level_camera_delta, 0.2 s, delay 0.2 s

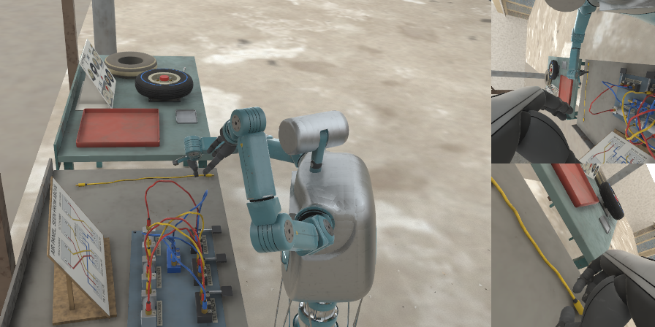R -133 1256 2117, 24 97 8, -26 -1 97, 13, tips 18 27 106, 17 67 107, 6 44 74. L -46 761 1353, -59 81 1, -11 -6 -99, 96, tips 15 12 123, 21 -106 124, 4 -106 125. Base. Camera 2153, 3 49 87, 100 -7 0

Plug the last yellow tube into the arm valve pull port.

R526512561505514469499t500500500i500500500m500500500 L500500500 B500500500
